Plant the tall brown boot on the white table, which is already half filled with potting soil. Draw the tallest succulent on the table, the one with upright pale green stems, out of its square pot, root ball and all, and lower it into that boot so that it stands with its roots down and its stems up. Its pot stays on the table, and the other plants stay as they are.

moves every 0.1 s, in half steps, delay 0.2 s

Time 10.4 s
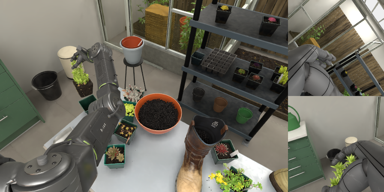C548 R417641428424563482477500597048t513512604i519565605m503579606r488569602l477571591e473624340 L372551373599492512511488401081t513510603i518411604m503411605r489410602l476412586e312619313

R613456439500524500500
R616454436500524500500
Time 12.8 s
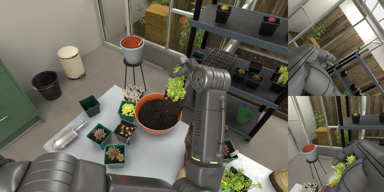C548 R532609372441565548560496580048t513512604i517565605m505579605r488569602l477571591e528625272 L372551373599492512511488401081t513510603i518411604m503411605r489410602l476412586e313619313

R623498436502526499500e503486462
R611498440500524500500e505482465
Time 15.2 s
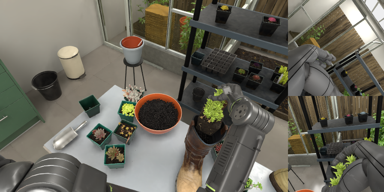C548 R562625359454564562576493565048t512512604i517565605m504579605r488569602l477571591e524630261 L372551373599492512511488401081t513510603i518411604m503411605r489410602l476412586e313619313

R490586499
R490582499
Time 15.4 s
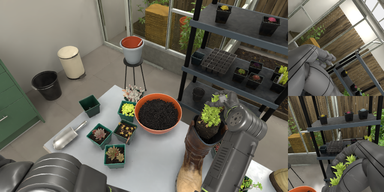C548 R561633359454564562576493565048t512512604i517565605m504579605r488569602l477571591e522633260 L372551373599492512511488401081t513510603i518411604m503411605r489410602l476412586e313619313

R492574498
R492562498
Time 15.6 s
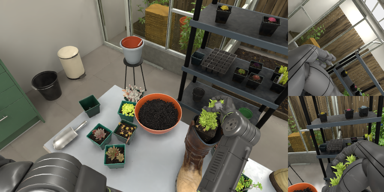C548 R561640359454564562576492565048t512512604i517565605m504579605r488569602l477571591e520635260 L372551373599492512511488401081t513510603i518411604m503411605r489410602l476412586e313619313

R493552500
R494544499
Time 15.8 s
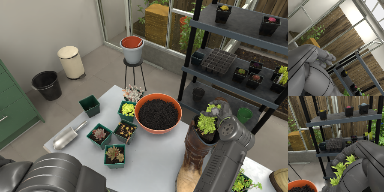C548 R560646359454564561576493565048t512512604i517565605m504579605r488569602l477571591e518637260 L372551373599492512511488401081t513510603i518411604m503411605r489410602l476412586e313619313

R493548500
R495554503t502524495i500490498m499488500r501500500
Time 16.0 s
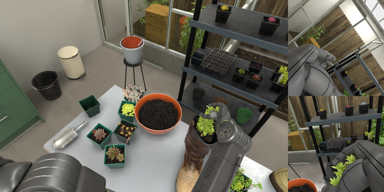C548 R560647359455564563576491564048t513512604i518565605m505579604r489569602l477571591e517638260 L372551372599492512511488401081t513510603i518411604m503411605r489410602l476412586e313619313

R501536509
hold
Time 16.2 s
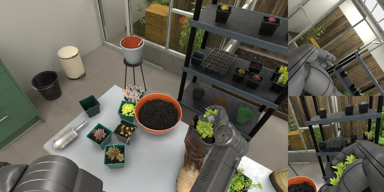C548 R559652359455564562576491565047t513512604i518564605m504579604r488569602l477571591e516640260 L372551372599492512511488401081t513510603i518411604m503411605r489410602l476412586e313619313

R496504501t500523496i499495500m500487500r502498500
hold
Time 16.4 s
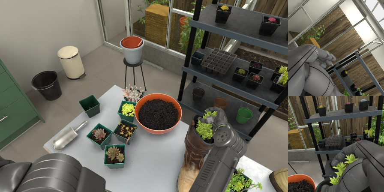C548 R560654359454564561576492565045t514513604i519561604m504580604r488570602l477571591e515640260 L373551373599492512511488401081t513510603i518411604m503411605r489410602l476412586e313619313

R497502502501500502500
hold
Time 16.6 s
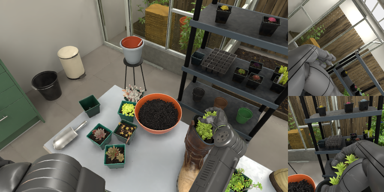C548 R560654359455565561576492565046t514512604i519562605m504580605r488570602l477571591e515640260 L372551372599492512511488401081t513510603i518411604m503411605r489410602l476412586e313619313

hold
hold
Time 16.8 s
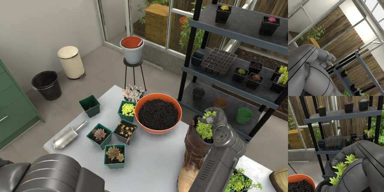C548 R560654359455565562576492564046t513512604i519562605m504580605r488570602l477571591e515640260 L372551372599492512511488401081t513510603i518411604m503411605r489410602l476412586e313619313

hold
hold
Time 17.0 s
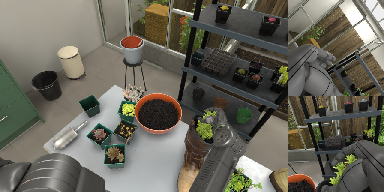C548 R560654359455565562576492564046t513512604i519562605m504580605r488570602l477571591e515640260 L372551372599492512511488401081t513510603i518411604m503411605r489410602l476412586e313619313

hold
Rt499524496r503498500
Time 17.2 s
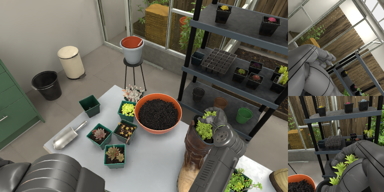C548 R560654359455565562576492564046t513512604i519562605m504580605r488570602l477571591e515640260 L372551372599492512511488401081t513510603i518411604m503411605r489410602l476412586e313619313

hold
hold
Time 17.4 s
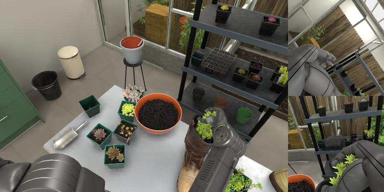C548 R560654359455565562576492564046t513512604i519562605m504580605r488570602l477571591e515640260 L372551372599492512511488401081t513510603i518411604m503411605r489410602l476412586e313619313

hold
hold
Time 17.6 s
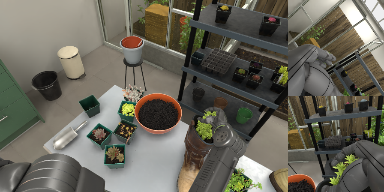C548 R560654359455565562576492564046t513512604i519562605m504580605r488570602l477571591e515640260 L372551372599492512511488401081t513510603i518411604m503411605r489410602l476412586e313619313

hold
hold
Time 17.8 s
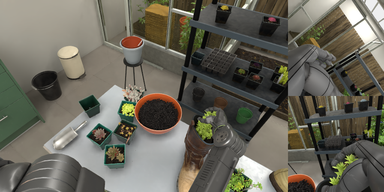C548 R560654359455565562576492564046t513512604i519562605m504580605r488570602l477571591e515640260 L372551372599492512511488401081t513510603i518411604m503411605r489410602l476412586e313619313

hold
hold
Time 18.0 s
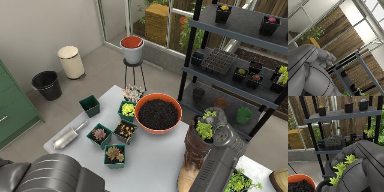C548 R560654359455565562576492564046t513512604i519562605m504580605r488570602l477571591e515640260 L372551372599492512511488401081t513510603i518411604m503411605r489410602l476412586e313619313

hold
hold
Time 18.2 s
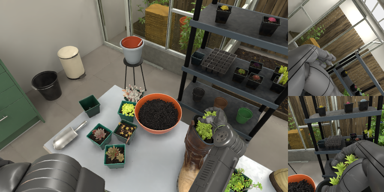C548 R560654359455565562576492564046t513512604i519562605m504580605r488570602l477571591e515640260 L372551372599492512511488401081t513510603i518411604m503411605r489410602l476412586e313619313

hold
hold
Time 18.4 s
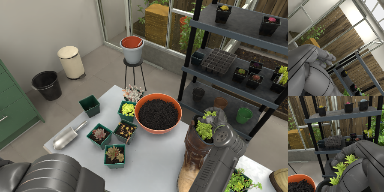C548 R560654359455565562576492564046t513512604i519562605m504580605r488570602l477571591e515640260 L372551372599492512511488401081t513510603i518411604m503411605r489410602l476412586e313619313

Rt498524495i498495499m501487499r504497500
hold
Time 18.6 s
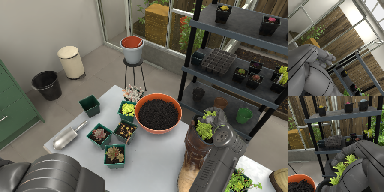C548 R560654359455565562576492564046t513512604i519562605m504580605r488570602l477571591e515640260 L372551372599492512511488401081t513510603i518411604m503411605r489410602l476412586e313619313

hold
hold
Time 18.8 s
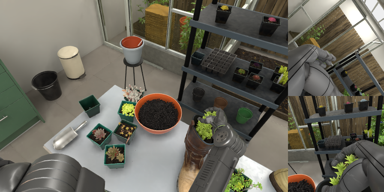C548 R560654359455565561576492564045t512512604i518561604m505580605r488570602l477571591e515640260 L372551372599492512511488401081t513510603i518411604m503411605r489410602l476412586e313619313

Ri498497500
hold
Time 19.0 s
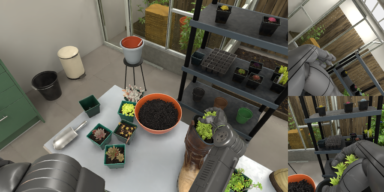C548 R560654359455565561576492564045t512512604i518561604m505580605r488570602l477571591e515640260 L372551372599492512511488401081t513510603i518411604m503411605r489410602l476412586e313619313

hold
hold
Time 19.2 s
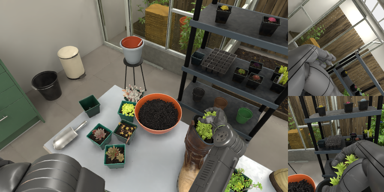C548 R560654359455565561576492564045t512512604i518562604m505580605r488570602l477571591e515640260 L372551372599492512511488401081t513510603i518411604m503411605r489410602l476412586e313619313

hold
hold
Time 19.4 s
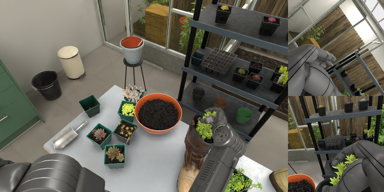C548 R560654359455565561576492564045t512512604i518562605m505580605r488570602l477571591e515640260 L372551372599492512511488401081t513510603i518411604m503411605r489410602l476412586e313619313

hold
hold
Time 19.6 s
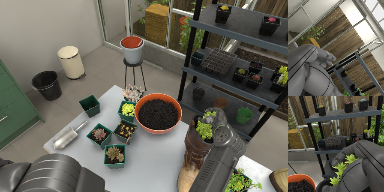C548 R560654359455565561576492564045t512512604i518562605m505580605r488570602l477571591e515640260 L372551372599492512511488401081t513510603i518411604m503411605r489410602l476412586e313619313

hold
hold
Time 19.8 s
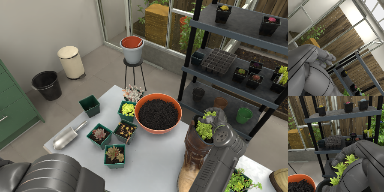C548 R560654359455565561576492564045t512512604i518562605m505580605r488570602l477571591e515640260 L372551372599492512511488401081t513510603i518411604m503411605r489410602l476412586e313619313

hold
hold
